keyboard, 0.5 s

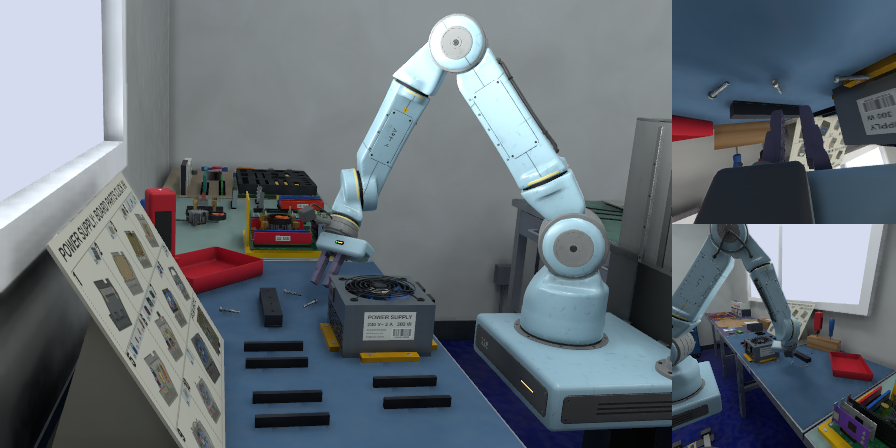R -11 361 1180, -35 80 -49, 81 0 -58, 16. Base. Camera 411, 1 21 98, 100 -6 0

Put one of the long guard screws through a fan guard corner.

> a11 f10 w9 k3 j2
